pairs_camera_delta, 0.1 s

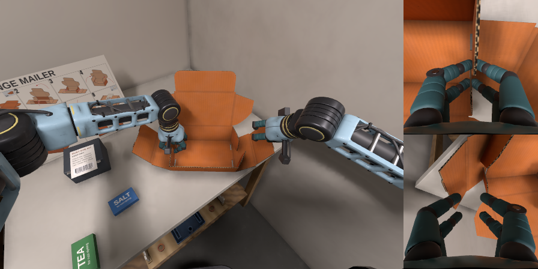R 198 -2 558, -14 12 98, -99 -9 -13, 29, tips 18 -23 131, 19 23 131, -19 23 131, -19 -23 131. L -100 46 652, 0 56 83, -100 -1 1, 0, tips 19 10 128, 19 -3 126, -19 -6 127, -19 7 127. Base. Head -6 48. Camera 568, 0 -67 -75

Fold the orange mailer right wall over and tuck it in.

R: position x=+66 y=-1 z=-2 rotation rx=-1.1 ry=-4.6 rz=-0.6 grip=-1 thumb thumb_x=+0 thumb_y=+0 thumb_z=+0 index index_x=+0 index_y=+0 index_z=+1 | L: position x=+0 y=+1 z=+1 rotation rx=+0.0 ry=+0.0 rz=+0.0 grip=+1 thumb thumb_x=+0 thumb_y=-18 thumb_z=-10 index index_x=+0 index_y=+24 index_z=-18 middle middle_x=+0 middle_y=+27 middle_z=-19 ring ring_x=+0 ring_y=-28 ring_z=-20 | base forward=+0 left=+0 turn_left=+0.0 | head pan=-0.1 tilt=+0.0
